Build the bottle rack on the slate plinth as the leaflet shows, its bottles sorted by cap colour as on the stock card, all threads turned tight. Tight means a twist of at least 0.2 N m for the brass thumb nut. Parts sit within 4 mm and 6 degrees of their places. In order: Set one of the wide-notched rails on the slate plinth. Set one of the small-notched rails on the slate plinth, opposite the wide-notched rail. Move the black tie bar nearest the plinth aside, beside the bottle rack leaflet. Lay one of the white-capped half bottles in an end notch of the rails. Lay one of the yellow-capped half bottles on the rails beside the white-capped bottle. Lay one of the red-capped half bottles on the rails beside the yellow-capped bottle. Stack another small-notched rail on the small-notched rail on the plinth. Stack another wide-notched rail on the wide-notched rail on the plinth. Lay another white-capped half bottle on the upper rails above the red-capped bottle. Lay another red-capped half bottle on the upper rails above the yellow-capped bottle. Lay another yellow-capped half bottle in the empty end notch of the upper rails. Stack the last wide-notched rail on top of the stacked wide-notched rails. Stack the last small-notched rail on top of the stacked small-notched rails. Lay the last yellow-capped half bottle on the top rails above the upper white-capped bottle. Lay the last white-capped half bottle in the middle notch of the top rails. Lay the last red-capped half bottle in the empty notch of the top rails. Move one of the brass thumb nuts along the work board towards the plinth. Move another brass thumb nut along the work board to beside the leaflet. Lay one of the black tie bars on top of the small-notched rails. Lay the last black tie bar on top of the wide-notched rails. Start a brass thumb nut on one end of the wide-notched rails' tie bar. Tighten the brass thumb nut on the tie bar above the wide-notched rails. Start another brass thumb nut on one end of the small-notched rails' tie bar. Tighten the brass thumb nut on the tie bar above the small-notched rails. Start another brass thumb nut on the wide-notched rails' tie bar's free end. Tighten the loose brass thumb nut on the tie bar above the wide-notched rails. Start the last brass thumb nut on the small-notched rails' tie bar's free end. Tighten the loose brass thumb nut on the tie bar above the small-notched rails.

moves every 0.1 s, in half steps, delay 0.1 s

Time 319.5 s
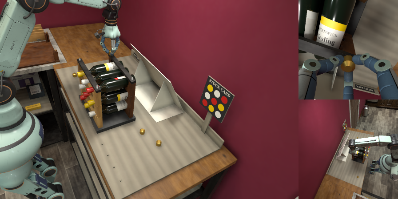C540 R464643509500600499494501600020t500483646i515508646m484510646e402564451

R502498500500612500500
R502498498498610500500i480491489
R502498498498612500500
R500498498500612498500
R500498498500614498500
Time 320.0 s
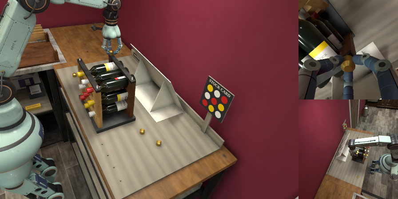C540 R464643509500600499577501564020t500482646i515508646m484510646e402564451

R501498496498612500500
R501498496498612500500
R501498496500610500500
R501498496500610500500
R501498496498612500500
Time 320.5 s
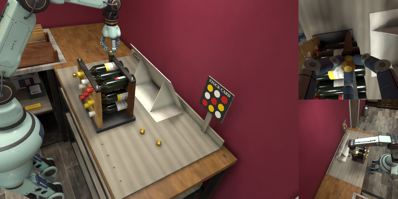C540 R465643509500600500594500466020t500483646i515508646m484510646e402564451

R499498496498612500500
R499498496498610500500
R499498496498614500500
R498498498500614500500
R496498497500612500500
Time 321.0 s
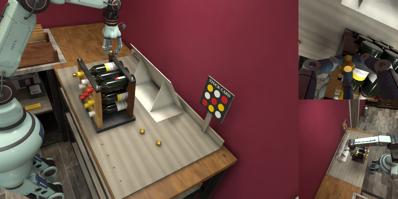C540 R465644509500600500518500402020t500482646i515508646m483510646e402564451

R496498497498612500500
R498498500498604500500t500515492i479492488m517489490
R498498500500564500500
R496498499500524500500
Rt500516492i479490487m519489489
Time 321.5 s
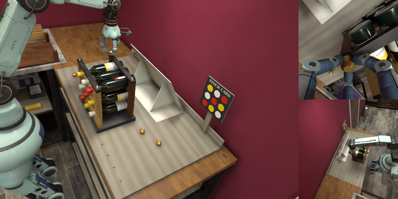C540 R465644509500600500441500419020t500483646i515509646m483509646e402564451

Ri478490487
R498500500500500500500m520488488
hold
hold
hold
R500500500500500500500
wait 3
Ri479490488m519489489
R498498500500498500500t500508497i489495495m510495496
R496496499500496500500t500499500i500500501m500500501
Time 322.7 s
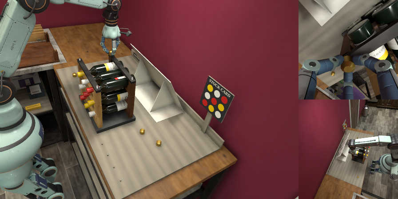C540 R465644509501600500440500420020t500483646i514509646m483510646e402564451

R496498499500492502500t500498500i502501500m498501500
R498498500500484502500t500496499i503502499m497502499
R500500500500450500500t500493499i507505499m493505499
R498500500500412500500t500492500i508505500m494504500
R498500500502394500500t500495501i506503501m497502501
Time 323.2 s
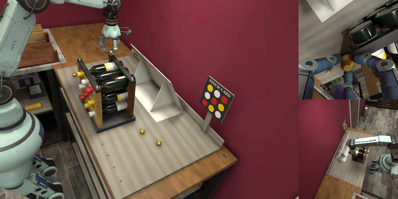C540 R465643509500600499465500406033t500475646i520512646m478513646e402564451

R500500500502390500500
R502500500500390500500
R502500500500390500500
R500500500500390500500
R500500500500390500500
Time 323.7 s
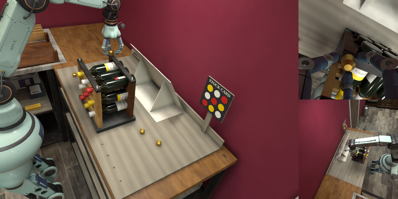C540 R465643509500600500561500421040t500472647i524514647m476514647e402564451

R500500500500390502500
R500500500500392502500
R500500500502390500500
R500500500502390500500
R500500500500390500500
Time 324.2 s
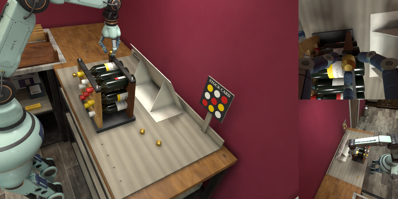C540 R465643509500600500599500511040t500472647i524514647m476514647e402564451

R500500500500390500500
R500500500500390500500
R500500500500390500500
R500500500500390500500
R500500500500390500500
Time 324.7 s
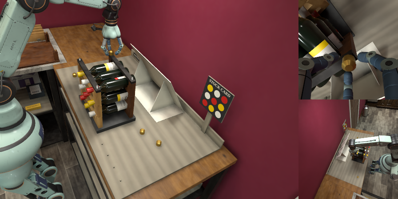C540 R465643509500600500534500594040t500472647i524514647m476514647e402564451

R500500500500390500500
R500500500500390500500
R500500500500390500500
R500500500500390500500
R500500500500392500500
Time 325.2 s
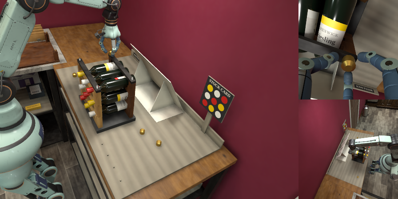C540 R465643509500600500445500583040t500472647i524514647m476514647e402564451

R500500500500392500500
R500500500500390500500
R500500500500390500500
R500500500500390500500
R500500500500396500500
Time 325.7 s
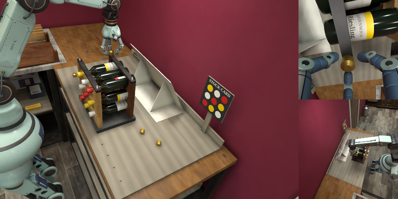C540 R465643509501600500400500497040t500472647i524514647m476514647e402564451

R500500500500420500500
R502502500500450500500
R502502500500474500500
hold
hold
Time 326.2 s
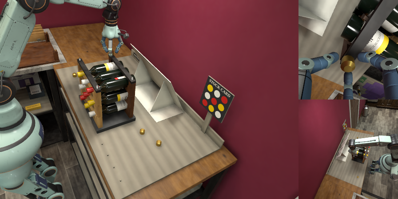C540 R465644509501600499416500446040t500472647i524514647m476514647e402564451

R498498500500502500500t500507500i495497500m505497500
R498498502500504500500t500504499i495497499m504498499
Rt500514495i482490492m518490492
R500500500500504500500t500505500i496498500m504498500
R500500500500510500500t500499502i503502502m497502502
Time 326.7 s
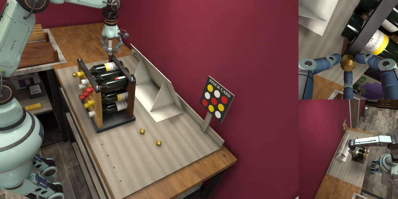C540 R465643509501600499415500448023t500480645i516510645m483510645e402564451

R500498500500518500500t500509496i487493494m512493494
R500500500500548500500t500522487i472484481m528484481
R500500500500580500500t500529481i465480471m535480471
R500498498500596500500m533480472
R500498498500598500500t500527483
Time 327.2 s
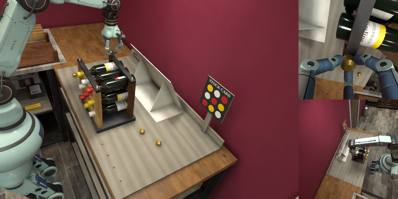C540 R465644509500600499401500490020t500482645i516509645m485509645e402564451

R500498498500600500500t500526483
R500498498500600500500
R500496498500600500500
R498496498498598500500
R498496498498598500500
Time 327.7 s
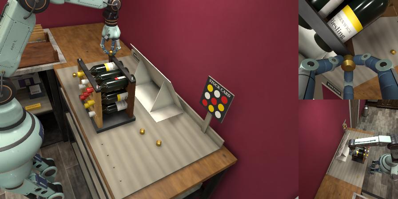C540 R465644509500600499439500579019t500482644i515509645m485509645e402564451

R498498498500600500500
R498496498500598500500
R498496500500598500500
R498496500500600500500
R498496500500598500500
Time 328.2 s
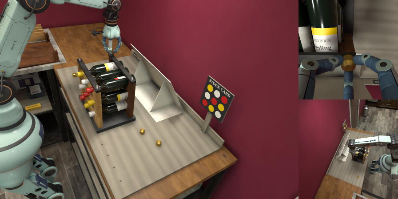C540 R465644509500600500517500599019t500482644i515509645m485509645e402564451

R498496500498600500500
R498496500498596500500
R500496500500578500500
R500496500500558500500
R500496500500550500500
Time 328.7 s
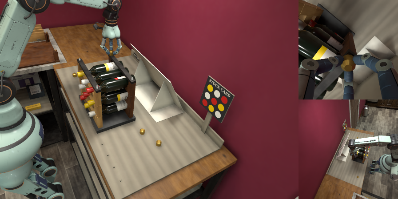C540 R465644509500600500584500555019t500482644i516509645m486510645e402564451

R498496500500548500500
R498496500500548500500
R500496500500548500500t500525484i465482470m531479472
R500496500500548500500
R500496500498546498500
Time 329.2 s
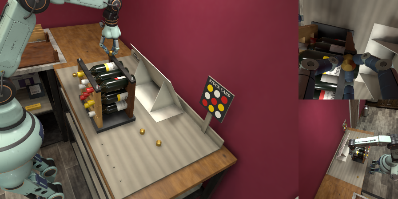C540 R465644509500600500600500509019t500482644i517508645m487510644e402564451

R500496500498536498500t500526484m530478473
R498496502500524500500
R500496502500518500500
R500498500500516500500
R500498500500516500500i463485470m529476473
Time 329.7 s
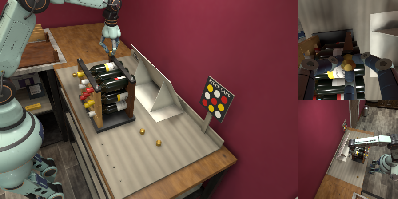C540 R465644509500600499599500487020t500482645i517507645m487511644e402564451

R500496500500516500500
R500496500500516500500
R500496500500516498500i463487471m528474473
R500496500500518498500
R500496500500518500500i462488471m527473473
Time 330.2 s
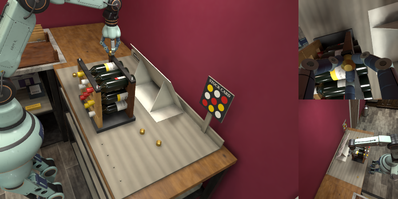C540 R465644509500600500596500473019t500482644i517505645m488512644e402564451

R500496500500518500500
R500496500500518500500
R500496500500516500500t501526484i461489470m526472472
R500496500500516500500
R500496500500518500500
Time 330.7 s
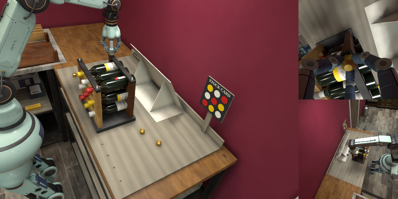C540 R465644509500600500591500459019t500482644i517506645m488511644e402564451

R500496500500518500500t501526484i461490470m525471472
R500500500500500500500
hold
Rt501526484i461490470m525470472
Rt501526485
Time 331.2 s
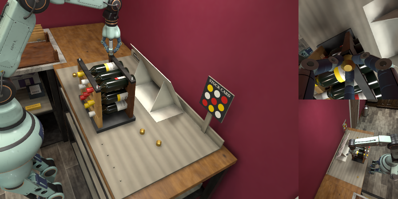C540 R465644509500600500589500455019t500482645i516506644m487511644e402564451

Rt501526485i461491471
Rt501525485i462489471m526472472
Rt501512494i481493489m515486489
R498496500t500499500i500500501m500500501
Rt500498500i502501500m498501500
R500496500t500496500i503503500m496501500
R500494500t500488501i510508500m487505500
R500492500t500484501i514512501m481507501
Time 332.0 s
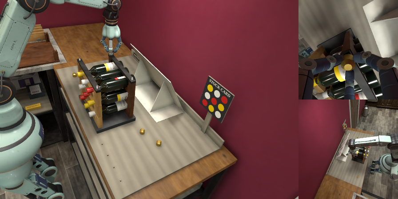C540 R465643509500600500589500455032t500475645i522509645m481514645e402564451

R500482500t500488501i511509501m486506501
R500466498m493503501
R506450491
R512442480498500500500t500499500
R528456456494494499500
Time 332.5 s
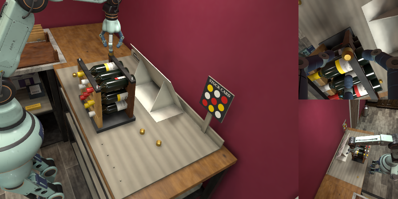C540 R466633507500600500589500455059t500463646i532518646m468519647e401563449

R546482429490486498500
R557500412488476498500
R558502406488468498500
R557504404490462500500
R556506406491458503500
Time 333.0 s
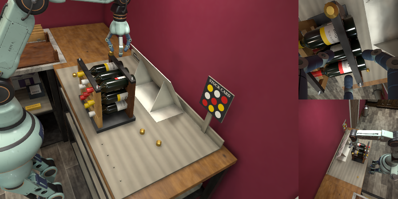C540 R482631482502599490598496481059t500463646i533518646m468519647e405563444

R558508406491454503500
R560510409491450503500
R562516411493448503500
R562522411494448501500
R563532417496446501500
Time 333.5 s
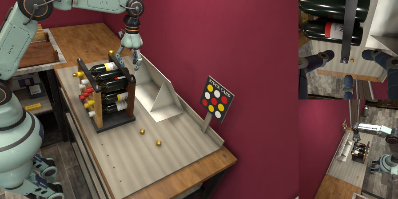C540 R498635457505599486596499528059t500463646i533518646m468519647e412565437

R564542423500444502500
R562556435502446500500
R560568443504446501500
R553578450504444501500
R546586455506444501500
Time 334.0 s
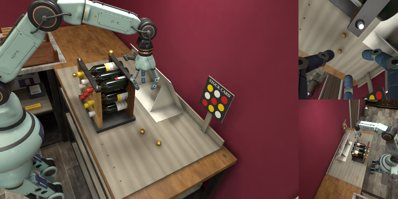C540 R513651442508599492573500568059t500463646i533518646m468519647e424572431

R531590463506444501500
R519596469506444503500
R506598475503444505500
R495602479503446507500
R485602483501452508500
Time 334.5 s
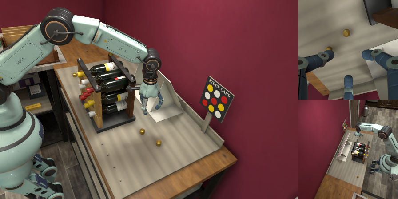C540 R517677434506600500530498595059t500463646i533518646m468519647e433581427

R480600488499460508500
R481588493499472506500
R488570496499486504500
R494544497500494502500
hold
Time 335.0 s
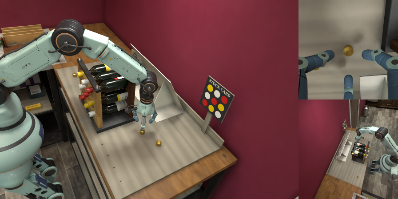C540 R514698432500600500508500600059t500463646i533518646m468519647e440589427

R500502500
hold
R500500500i499500500m501499500
R500508500t500511500i490495500m510493500
R500522500
R502534500498500500500t500511500i490495500m511494500
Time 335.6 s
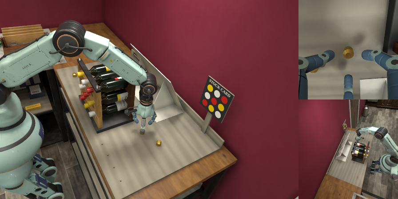C540 R513700432500600500507500600048t500469646i528516646m472516647e440590427

R502538500t500511500i490494500m511494499
R500536500t500503499i496498499m505497498
R500530500t500514494i482490491m518489490
R500526500t500503500i497498500m502499500
R500520500t500504500i495497499m505498499
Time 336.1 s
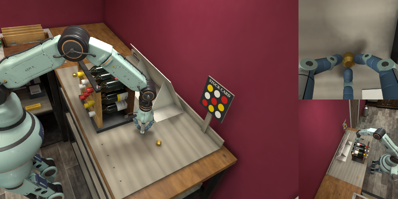C540 R514708432501600499507501600019t500482645i516508644m486507644e443594427

R500520500t500501500i496499499m503500500
R500520500t500502499i496498499m503499500
hold
hold
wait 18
R500494500
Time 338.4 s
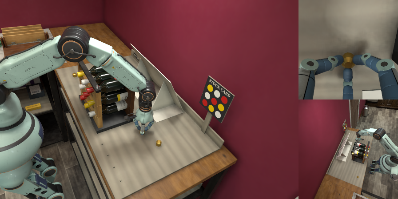C540 R514709432501600499507501600019t500481645i516509644m486508644e443595427

R498466500
R486434498497494504500
R470412495497484508500t500503500i497499499m503498499
R456404495497474508500t500503499i496498498m504498498
R461424493497474506500t500500502i502501503m498501503
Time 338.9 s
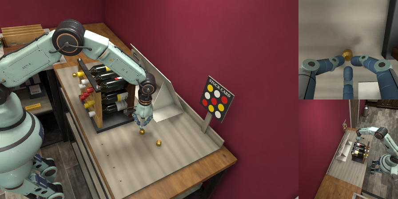C540 R510694431498600498499502600011t500485644i511507643m489506644e435583427

R478462496499484504500t500507497i491494495m510494495
Rt500497502i504502503m496502503
Rt500503499i495497498m505497498
Rt500495503i505504504m493504504
Rt500498502
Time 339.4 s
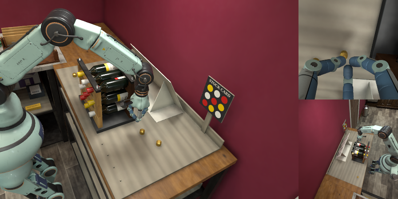C540 R506686431496600497489503599005t500487645i509505644m492504644e432580427

R504504501500498500500t500489502i512507503m487508503
R516518503502494498500t500479501i520511501m480512501
R528532503505490497500t500480500i519511500m482511500
R536540502505488495500
R534542504503490492500
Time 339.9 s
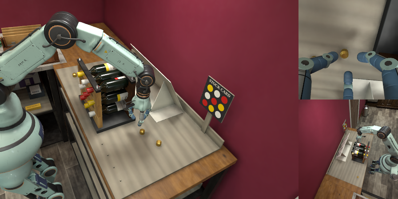C540 R511692431498600499483501599056t500463647i531518647m469518647e437585426

R520540503i502501500
R504532501
R500518500
hold
hold
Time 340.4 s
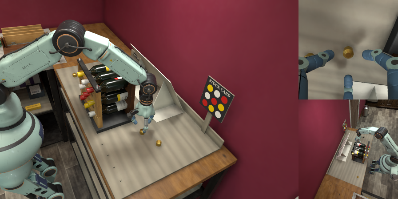C540 R513698432500600500481500598059t500462647i533519647m467519647e440589427

R500514500t500503500i498499500m502499500
R500530500t500512500i490494500m511494500
R500538500t500512500i490494500
R500536500t500513500i489494500m511494500
R500532500t500511500i489494500m510494500
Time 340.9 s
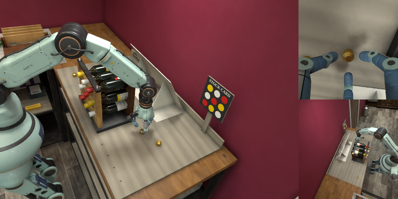C540 R513705432500600500481500598038t500474647i524514647m476514647e442593427

R500530500t500509497i490494496m511493496
R500524500t500504500i496498500m504497500
R500518500t500507497i492495496m509495496
Rt500515493i482490491m518489490
R498508500t500523487i473485482m527484481
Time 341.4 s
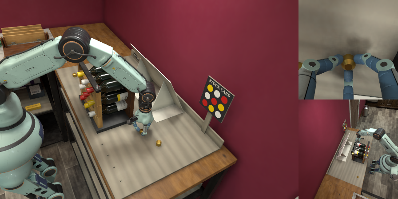C540 R514710432501600500481500598022t500482646i517510646m484510646e444595427

Rt500521489i475486484m524485484
Rt500520490i477486485
R500504500t500520489
Ri477485485
hold
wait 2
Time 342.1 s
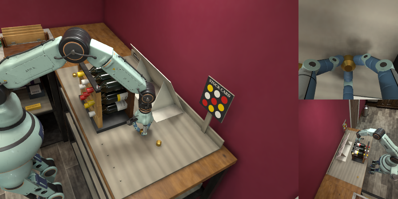C540 R514710432501600500481500598020t500483646i515510645m484509646e444595427

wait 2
R500480500
R496452499500498502500
R486426498499494504500t500518490i480486487m522487486
R472414495499490506500t500515493i485488491m517490490
R461406493497482506500t500517492i482487489m520488488
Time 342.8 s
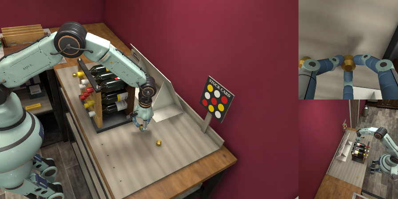C540 R511697431498600499477500597020t500482646i516510645m484509646e438587426

R453406492497474508500t500519490i479485487m522487486
R447406491497468506500t500521488i477484484m524486484
R445410491499464504500t500521489i477485485
R444410493500460502500t500520489m523486485
R442410494500456500500
